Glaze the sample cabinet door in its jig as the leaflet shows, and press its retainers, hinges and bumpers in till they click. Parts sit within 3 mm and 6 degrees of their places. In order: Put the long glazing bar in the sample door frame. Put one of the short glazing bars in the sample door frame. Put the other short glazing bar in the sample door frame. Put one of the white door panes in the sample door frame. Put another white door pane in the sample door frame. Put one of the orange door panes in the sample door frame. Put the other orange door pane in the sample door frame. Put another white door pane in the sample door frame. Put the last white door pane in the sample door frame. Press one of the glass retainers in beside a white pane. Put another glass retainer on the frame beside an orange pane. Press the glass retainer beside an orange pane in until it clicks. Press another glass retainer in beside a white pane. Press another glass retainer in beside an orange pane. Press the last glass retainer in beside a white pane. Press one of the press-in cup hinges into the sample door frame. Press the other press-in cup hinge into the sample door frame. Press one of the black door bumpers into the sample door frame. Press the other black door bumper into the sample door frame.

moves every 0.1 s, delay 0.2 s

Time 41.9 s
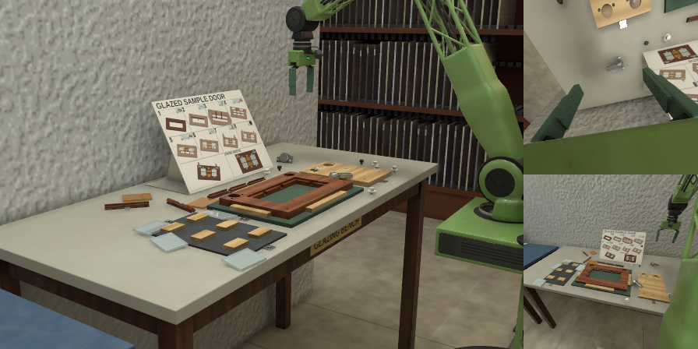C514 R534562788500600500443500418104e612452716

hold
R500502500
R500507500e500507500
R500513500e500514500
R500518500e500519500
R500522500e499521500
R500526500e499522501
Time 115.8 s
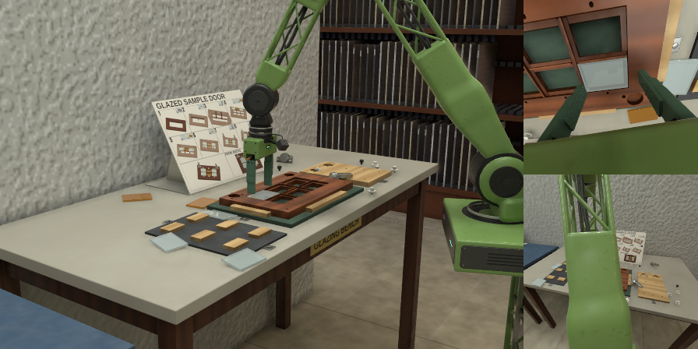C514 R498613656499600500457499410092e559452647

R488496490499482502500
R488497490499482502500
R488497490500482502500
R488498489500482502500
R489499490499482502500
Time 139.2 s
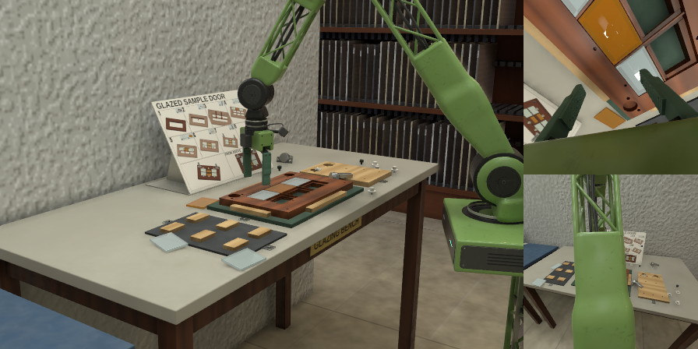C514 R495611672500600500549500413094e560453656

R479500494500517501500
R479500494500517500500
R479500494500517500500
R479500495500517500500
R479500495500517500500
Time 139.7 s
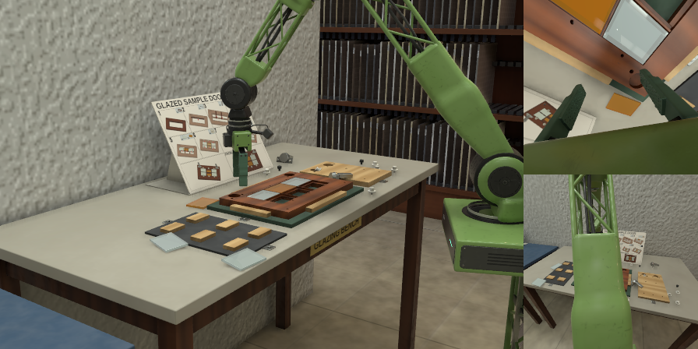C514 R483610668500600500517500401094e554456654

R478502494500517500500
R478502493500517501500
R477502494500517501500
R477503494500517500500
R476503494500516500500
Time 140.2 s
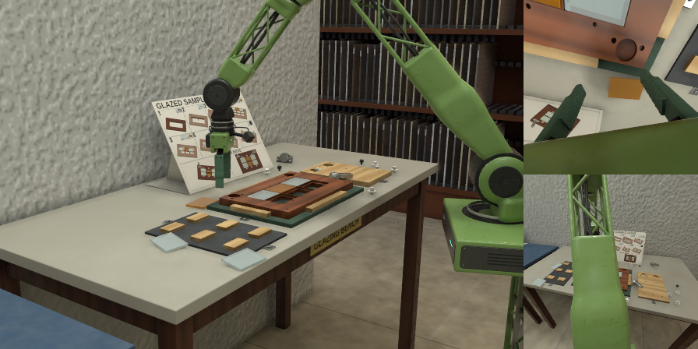C514 R471611665500600500485500401094e548461652

R478503494500514500500
R482504495500512500500
R487505496500509501500
R491503497500506501500
R495502499500503500500
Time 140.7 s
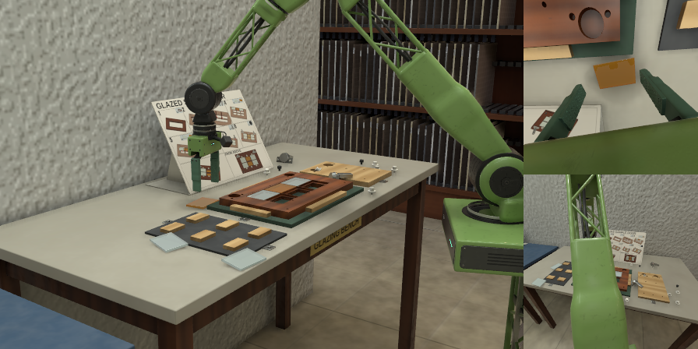C514 R460613662501600500459500409094e540467650

R497503500500502500500
hold
hold
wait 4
R500504499
R500508499
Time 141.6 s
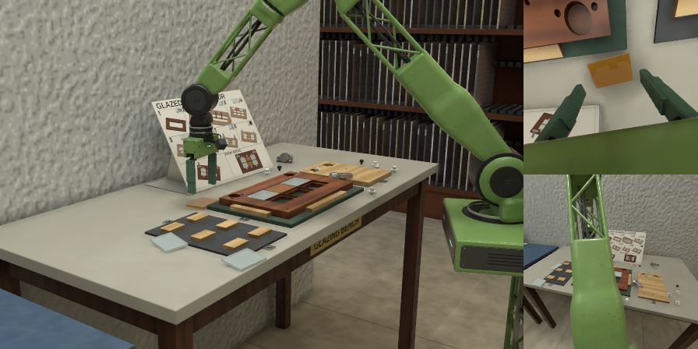C514 R458614662500600500454500411094e538468649

R500512500
R500513500
R500515500
R500516500
R500514500
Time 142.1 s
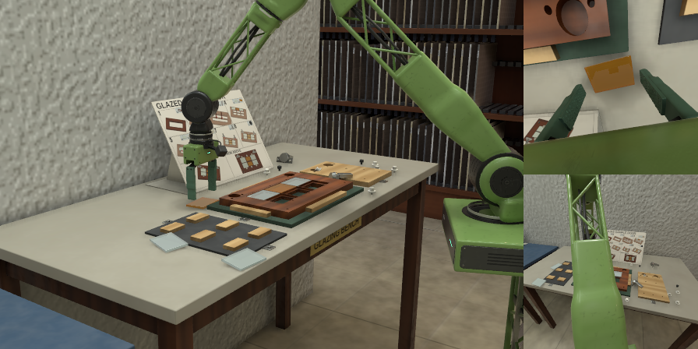C514 R458619662500600500454500411094e536470650

R500510500
R500506500
R500503500
hold
R500500500500500500482
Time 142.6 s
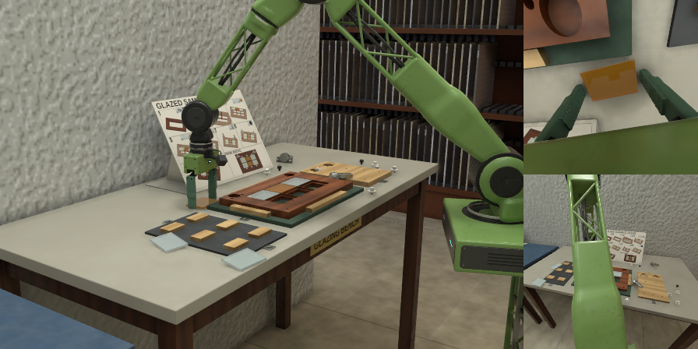C514 R458625662500600500454500411094e533474650

hold
R500500500
hold
hold
hold
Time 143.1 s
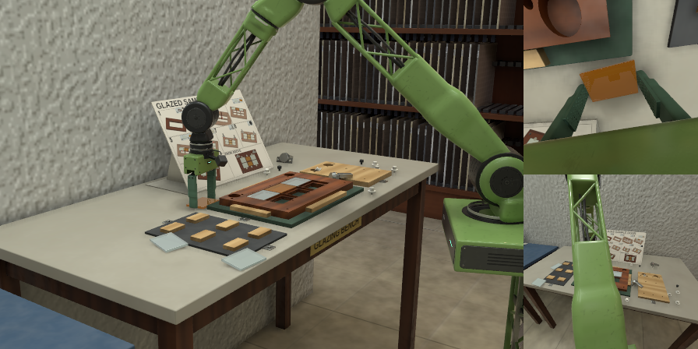C514 R458625662500600500454500411082e532474650

R501493500500500501500
R504485501
R514477502500501502500
R524475502500501502500
R535475503500501502500
R542480504500502501500
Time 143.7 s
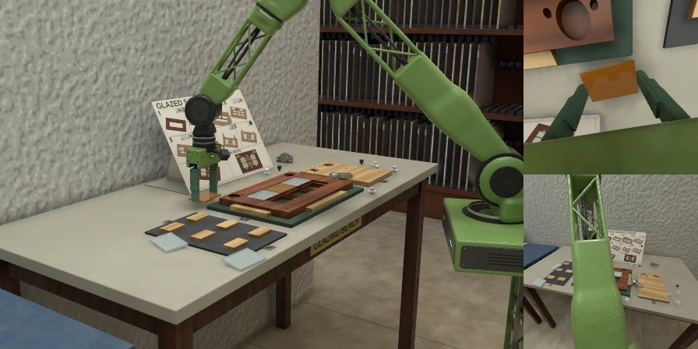C514 R461620662498600500454499411082e537469650

R546485504500502501500
R547488504501502501500
R548491505501502500500
R549494505500502500500
R549497504500503500500
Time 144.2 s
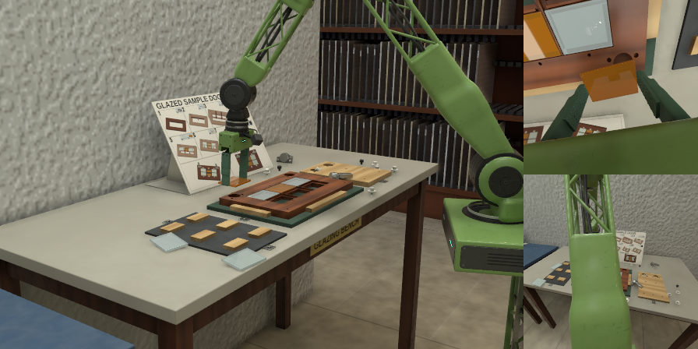C514 R483610664494600501451498413082e556454650

R549500504500503499500
R549503505500503498500
R548506505499503498500
R541509503499503498500
R532512503499502497500
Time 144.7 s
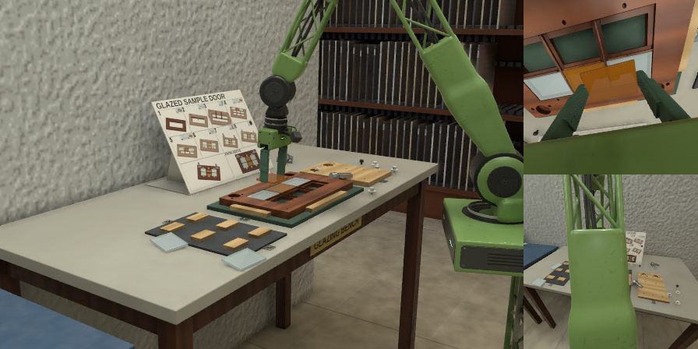C514 R510609667495600501447498415082e570446652

R521512502500502496500
R512511501500501497500
R506508500
R503505500
hold
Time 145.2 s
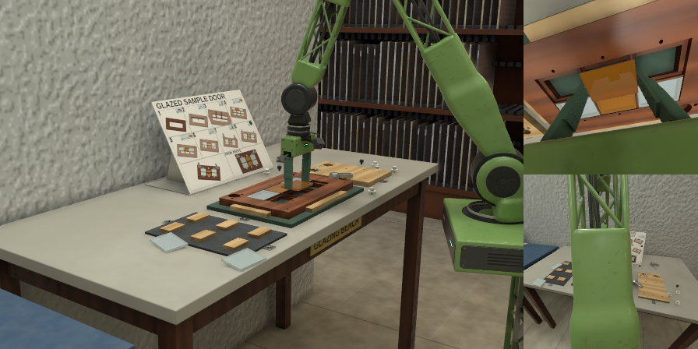C514 R525614668499600500443500418082e571446655

hold
hold
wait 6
R500501500
R499502501
R499502501
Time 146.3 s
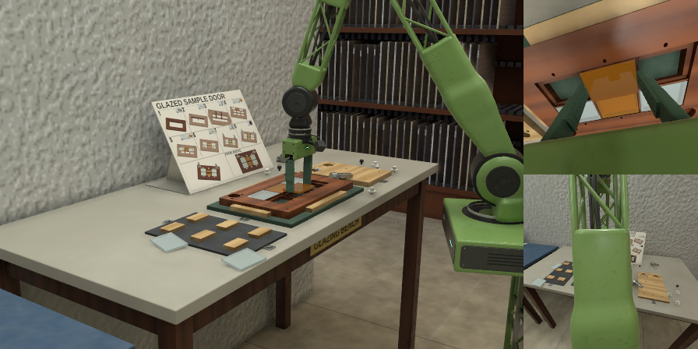C514 R526616668500600500443500417082e570446655

R500502500
R500503500
R500503500
R500502500
hold
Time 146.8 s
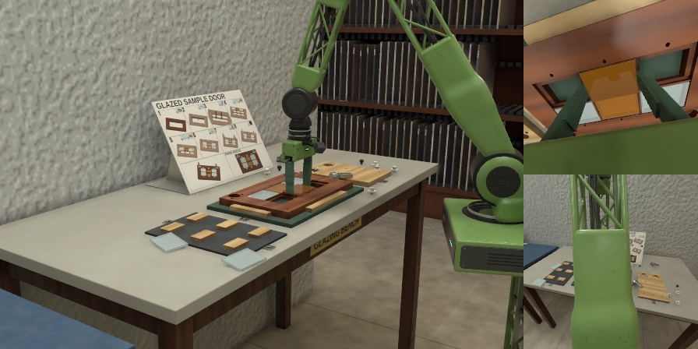C514 R526617668500600500444500417082e569447656

hold
R500500500500500500510
R500500500500500500505
hold
hold
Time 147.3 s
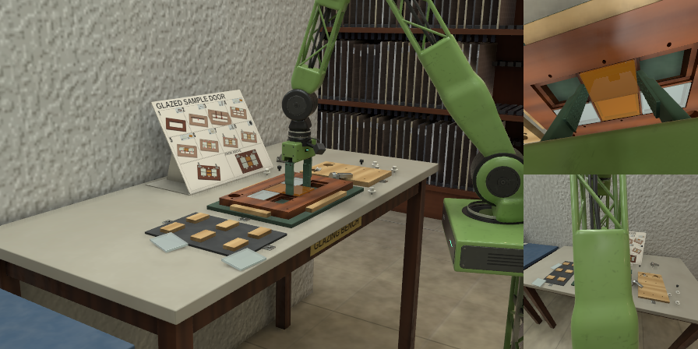C514 R526618668500600500443500417085e568447656

hold
hold
hold
hold
R500494500
R500488500
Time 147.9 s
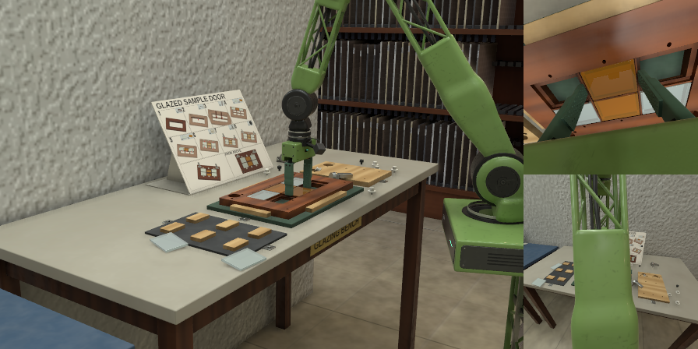C514 R526618668500600500444500417087e568447656

R500482500
R500482500
R500489500
hold
hold
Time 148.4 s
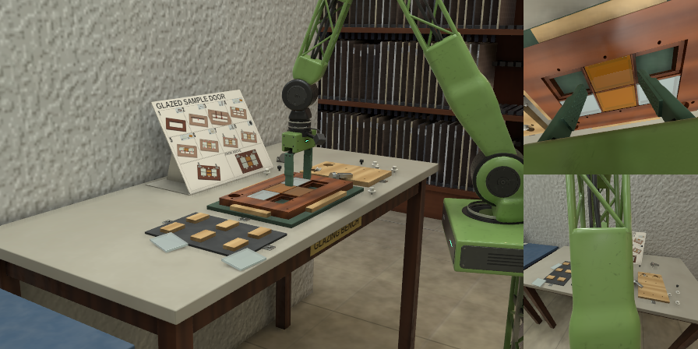C514 R526610668499600500444500417087e574444654

hold
B500500501
R500500500 B500500511
B500500528
B500500541
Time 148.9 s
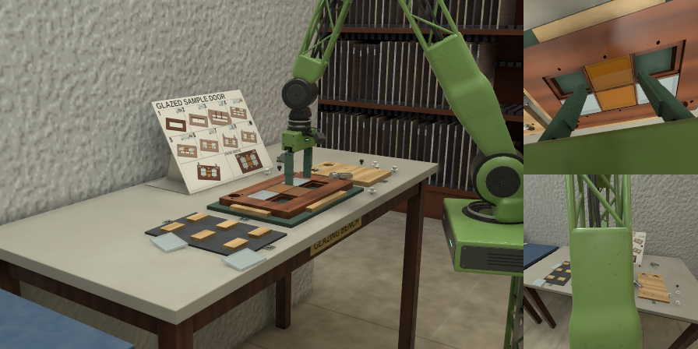C514 R526610667500600500444500417087e575443654

B500500544
B500500535
B500500518
hold
hold
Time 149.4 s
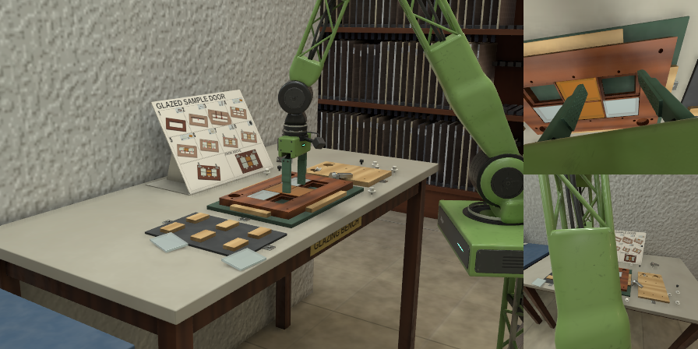C514 R522610648500600500455500411087e573443641

hold
hold
R496494497
R491489492500500500481
R483488484500502500500
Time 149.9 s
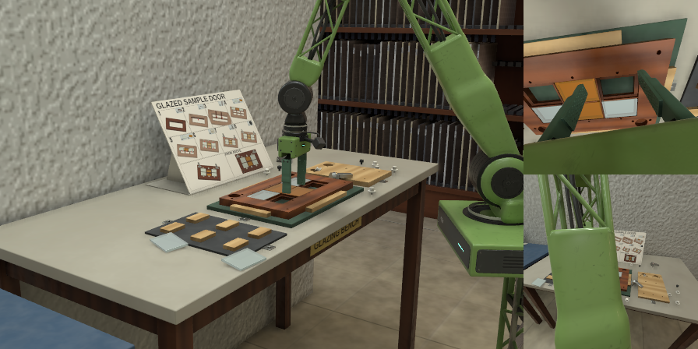C514 R522610648500600500455500411087e573443641

R473491476501504500500
R466494470501505499500
R463497467501506499500
R461500466501507500500
R461501465501507500500
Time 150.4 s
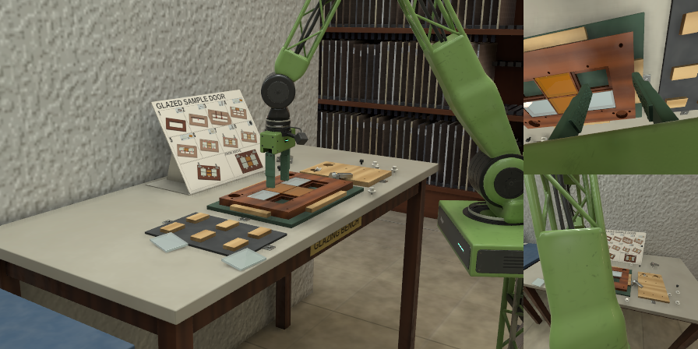C514 R508605636501600501450502413068e571444634

R461502466501508500500
R461503466501508500500
R461503466501508500500
R461504466501508500500
R461505466502508500500
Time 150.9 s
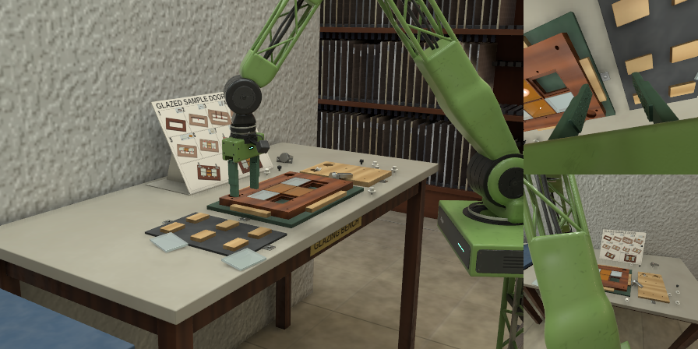C514 R487606617502600504438504422068e559451622

R461506466502508500500
R461507466501507500500
R462506466501507500500
R462507466501507500500
R463508467501507500500
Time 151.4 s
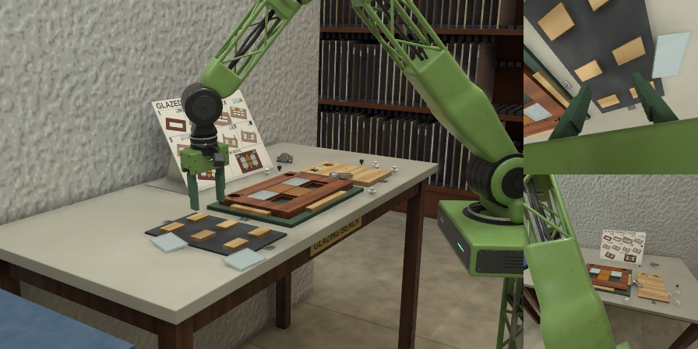C514 R466609599504600507427507432068e545462611

R467508471501506500500
R473507476500504500500
R481506483500503500500
R487505490
R493504494500501501500
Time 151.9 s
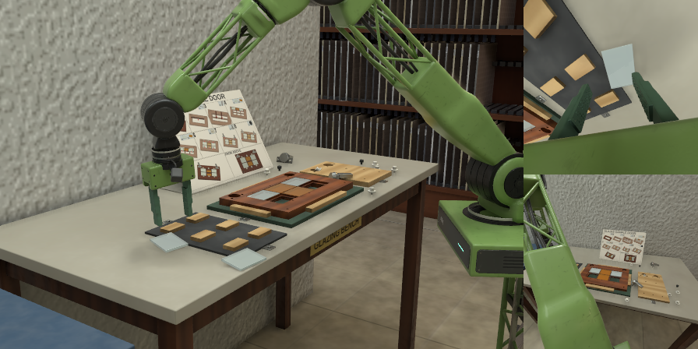C514 R448612583506600508420509441068e533476600

R496503497
hold
hold
hold
hold
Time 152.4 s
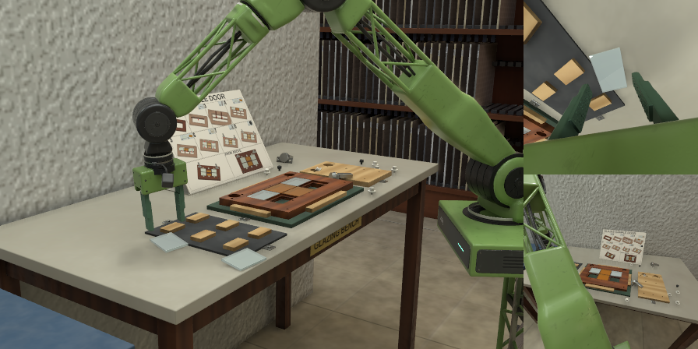C514 R445614581505600508419509442068e530479598

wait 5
R501504500
R501508500
R501512500501500499500
R501514500
R501515500
R501515501
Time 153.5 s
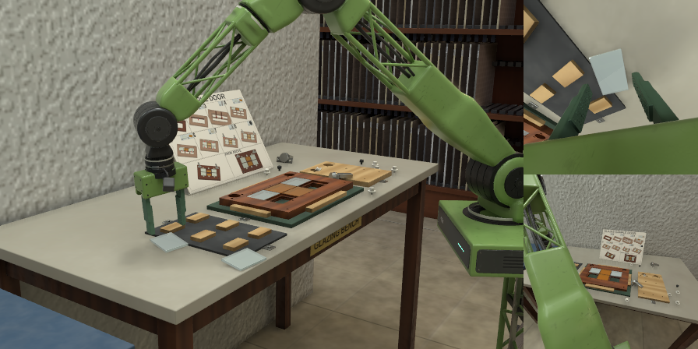C514 R446617581506599508419510442068e529480598

R501513501
R501510501
R501506501
R500504500
hold
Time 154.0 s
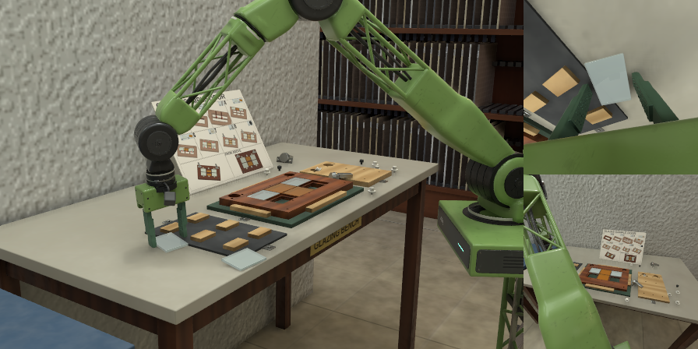C514 R446624581506599509419510442068e526484597

hold
R500500500500500500482
hold
hold
hold
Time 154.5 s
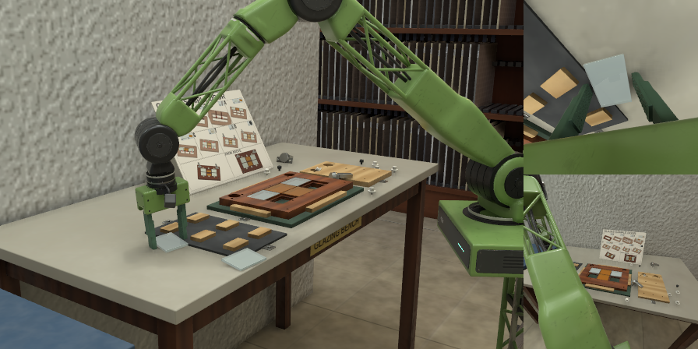C514 R446625581506599509419510442064e525484597

hold
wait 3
R500493500
R501485502
R508482508500502500500
R516484516500504500500
